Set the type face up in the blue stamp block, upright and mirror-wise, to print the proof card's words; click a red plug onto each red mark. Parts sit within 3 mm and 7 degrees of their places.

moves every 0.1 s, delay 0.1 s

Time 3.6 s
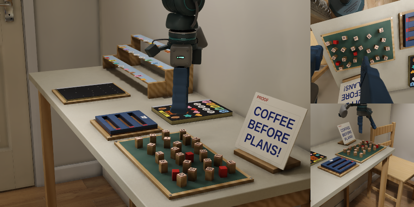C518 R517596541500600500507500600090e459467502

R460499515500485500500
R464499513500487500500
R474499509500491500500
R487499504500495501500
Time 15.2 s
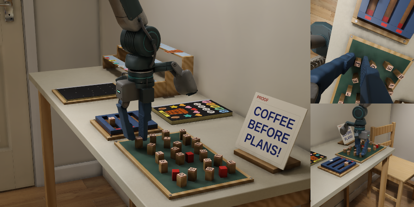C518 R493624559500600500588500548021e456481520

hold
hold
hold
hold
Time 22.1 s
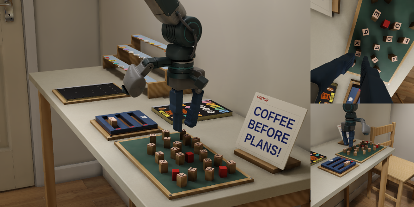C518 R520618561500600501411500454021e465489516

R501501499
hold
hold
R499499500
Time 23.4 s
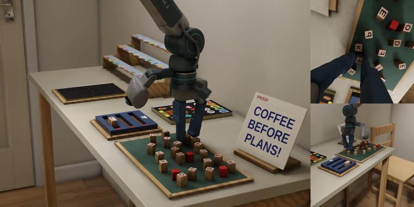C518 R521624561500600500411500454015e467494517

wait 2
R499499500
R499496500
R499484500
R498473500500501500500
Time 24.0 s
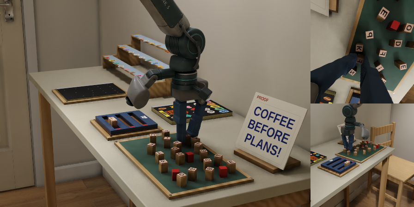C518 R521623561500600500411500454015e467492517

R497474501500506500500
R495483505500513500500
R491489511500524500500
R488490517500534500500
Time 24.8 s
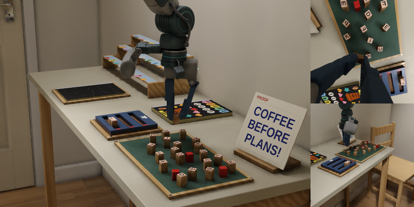C518 R514612571501600500403501525015e460487521

R482499524501552500500
R482499524501552500500
R482499524501552500500
R482499524500552500500
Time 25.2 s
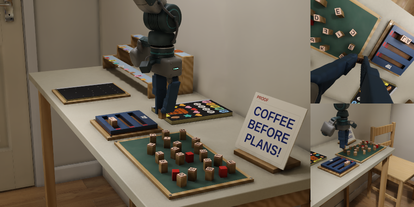C518 R506612582500600500450500586015e456488526

R482499524500552500500
R482498524501552500500
R483498523501552500500
R483499523500551500500
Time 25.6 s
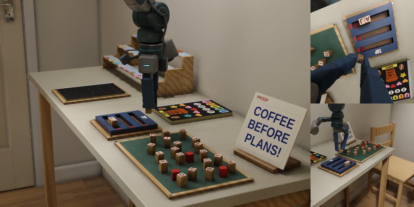C518 R497612594500600500536500593015e450492533

R484502521500546500500
R486505518500540499500
R490507512501528499500
R494506507501517500500
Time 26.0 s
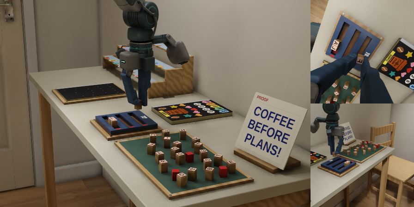C518 R491614603501600500585499552015e446496538

R498504502500508500500
R499502499500503500500
hold
hold
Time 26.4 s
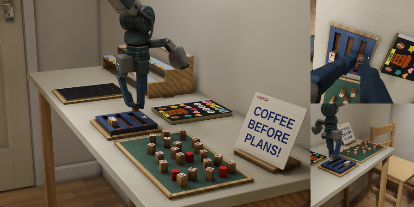C518 R490616604501600500591499542015e446497538

hold
hold
R500499499
hold
R500501498
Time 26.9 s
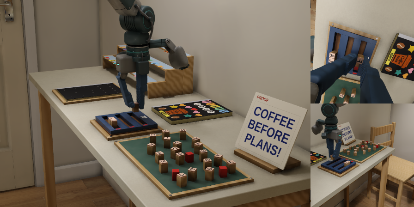C518 R490616604501600500591499542015e446497538

R500502498
R500504498
R500504499
R500504499
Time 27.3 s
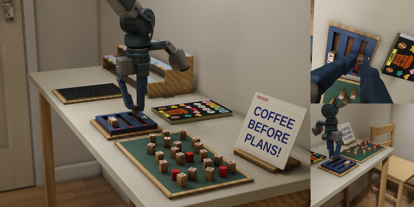C518 R490618604501600500591499542015e447498538

R500504499
R500504498
R500504498
R500504499
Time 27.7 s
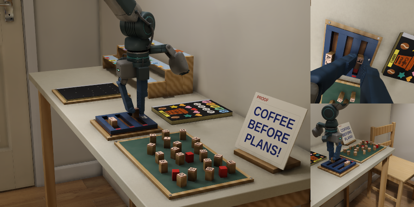C518 R490620604501600500591499542015e447500539

R500504499
R500504499
R500502499
hold
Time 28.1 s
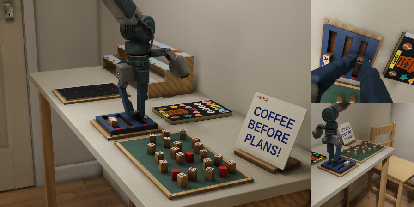C518 R490623604501600501591499542015e447502539

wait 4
R500499498
hold
hold
R500498499500500500510
R500498499500500500506
hold
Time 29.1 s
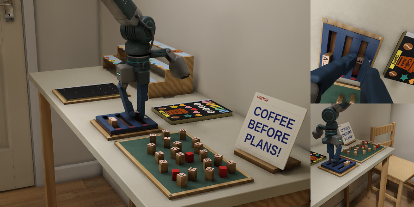C518 R490623604501600500591499542015e448502539

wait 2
R500498498
R500497499
R500491499
R500484499
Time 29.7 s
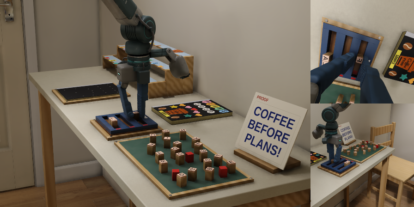C518 R490622604501600500591499542021e447501539

R502481496500497500500
R506484492500493500500
R512488484500485500500
R519490476500476501500
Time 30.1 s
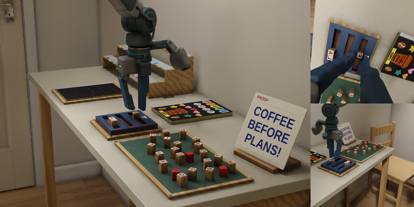C518 R492616603501600500588499547021e447497537

R525493470500468501500
R529496465500463500500
R531498463500461500500
R531500463500461500500
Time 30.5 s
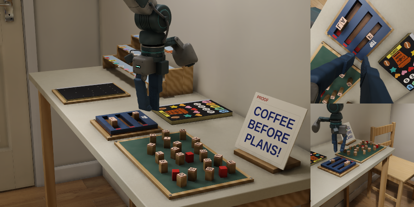C518 R504614589500600500552500585021e455493529

R528503466500464500500
R524506470500468500500
R518508477500475499500
R512507485500484499500
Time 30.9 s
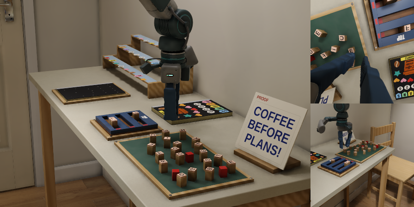C518 R516616575500600501503499600021e462493522

R505505493500492500500
R501503498
hold
hold
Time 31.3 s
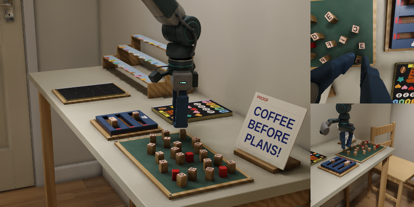C518 R519618572500600501492499600021e464495522

hold
hold
hold
R498499500
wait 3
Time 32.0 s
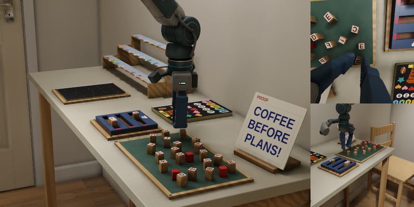C518 R518619573500600501492499600021e464495522

R499502499
R499506499
R499509500
R499510500
R499508498
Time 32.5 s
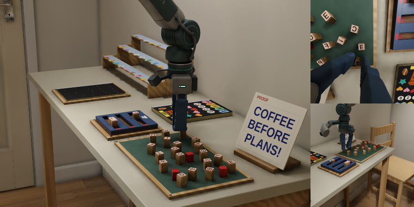C518 R518621573500600501492499600021e464497522

R499504497500501499491
R499501498
R499499499500500500500
hold
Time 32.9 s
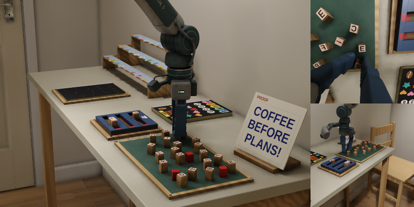C518 R518624572501600500493500600017e464498523

hold
hold
R499496499500500500497
R499484499500500500497
R498473500
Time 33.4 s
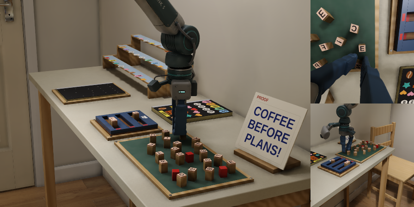C518 R518623572500600500493500600015e464496522

R493474503500504500500
R487483507500510500500
R474489514500518500500
R463490520500526500500
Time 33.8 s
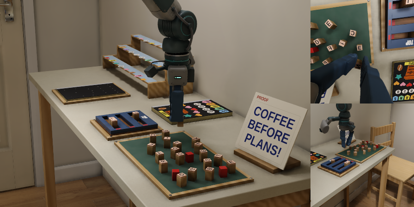C518 R514614574500600501504499600015e459489523

R453492526499533500500
R447496529500537500500
R445498531500539500500
R447499530500539500497
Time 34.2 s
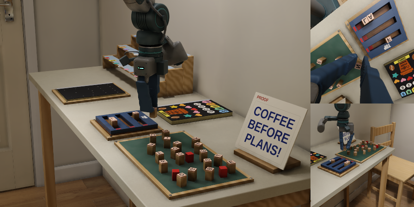C518 R493612586501600500553499585015e447484530

R452502527500535501500
R458505523501530501500
R471507515501522500500
R482506508500513500500
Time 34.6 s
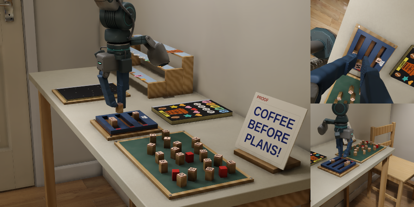C518 R473614597501600500587499550015e438485537

R492504503500506501500
R498502500
hold
hold
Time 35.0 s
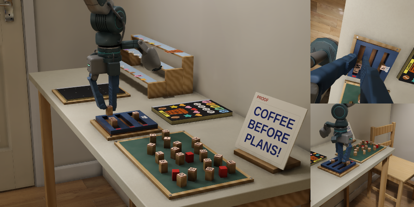C518 R470616599500600500591500542015e437486538

hold
hold
hold
R501498498
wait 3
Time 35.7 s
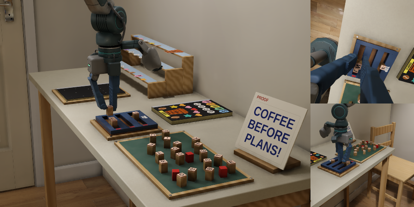C518 R470616599500600500591500542015e437486538

R500500499
R501502499
R501504499
R500504499
R499504499
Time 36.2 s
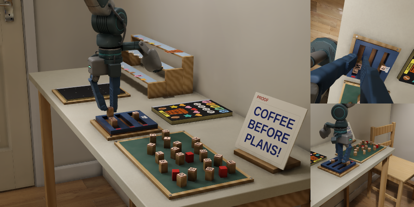C518 R471617599500600500591500542015e438487539

R499504498
R500504498
R500504498
R500504499
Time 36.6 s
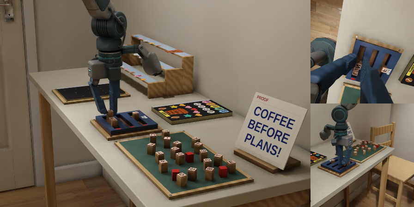C518 R471620599500600500591500542015e438489539

R500504499
R500504499
R500504498
R500502498
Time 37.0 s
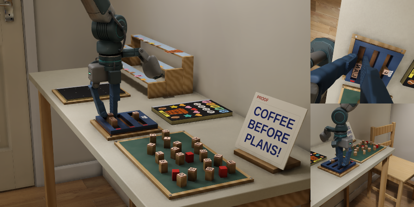C518 R471622599500600500591500542015e438491540

hold
hold
R500498499501500500510
R500498499501500500506
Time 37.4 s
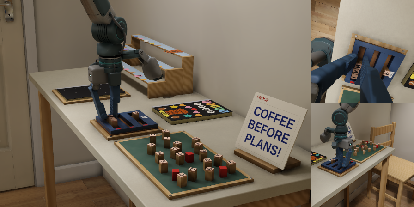C518 R471623599500600500591500542015e439491540

hold
hold
R500499499
hold
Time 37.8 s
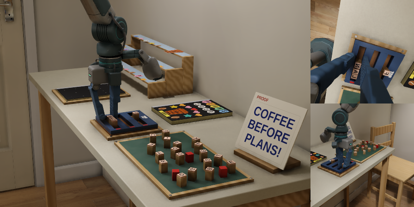C518 R471623599500600501591500542021e439491540

hold
R500498499
R501496499
R501491499
R500484499
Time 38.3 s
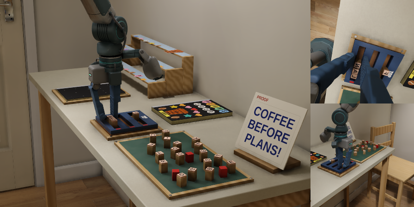C518 R471622599500600501591500542021e439491540

R502482494
R505484488
R511488476500499500500
R517489465500498500500
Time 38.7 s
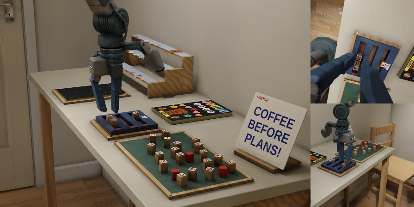C518 R473616596500600501591500542021e439485537

R522491454500498500500
R526493446500497500500
R527496443499497500500
R527498443499497500500
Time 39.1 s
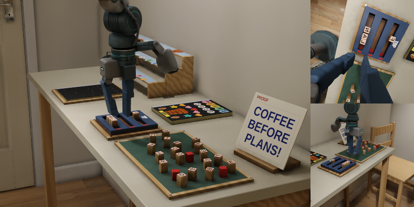C518 R483613575500600501589499546021e445477527

R527499443499497500500
R528499443500497500500
R527499443500497499500
R527498443499497499500
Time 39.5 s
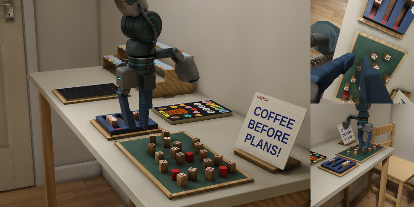C518 R497613547500600501586499551021e455471511

R527499443499497500500
R527499443499497500500
R527501444499497500500
R526503444499497499500
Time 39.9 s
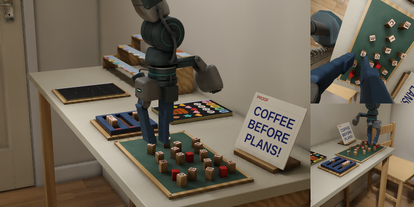C518 R510613523500600501584500555021e464470497

R524506448499498499500
R521508454500498500500
R516508467
R510507479499499499500
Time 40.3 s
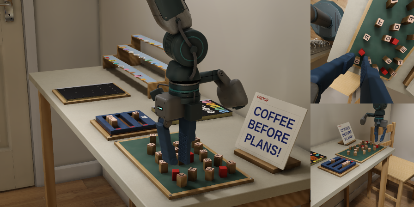C518 R520617503500600502582499557021e471473485

R504505490
R500503497
hold
hold
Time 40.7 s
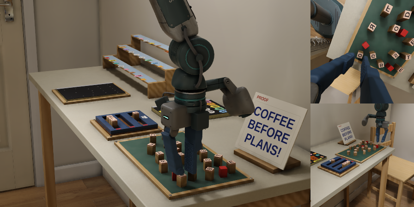C518 R521619500500600501582499558021e473474484

hold
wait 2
R498499501
hold
R498499501
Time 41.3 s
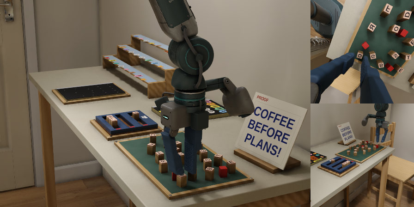C518 R521619501501600500582499558021e473474484

hold
hold
R499502500
R499506500
R499509500
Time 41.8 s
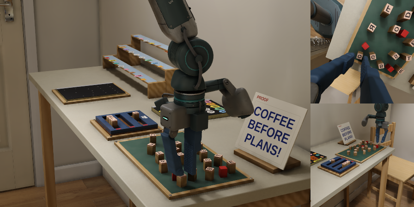C518 R521621501500600500582499558021e473476484

R499509500
R498507499
R497505499500500500491
hold
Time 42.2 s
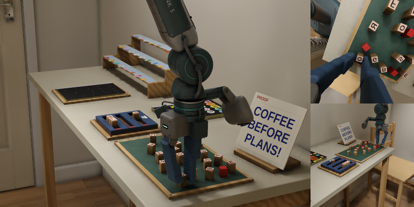C518 R521624500500600500582499558021e475478485

hold
hold
hold
R499498499500500500496
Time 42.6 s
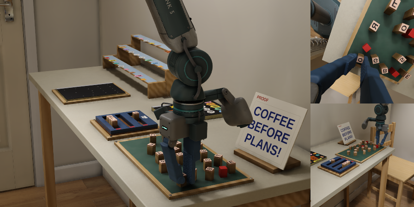C518 R521625500500600500582500558015e475478485

R499496499
R499484500
R498473501
R496474506
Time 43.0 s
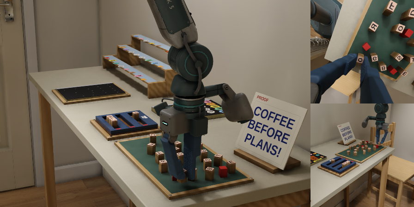C518 R521620500500600500582499558015e474476484

R493483513500501500500
R490489526500502500500
R485490538500502500500
R480492548500502500500
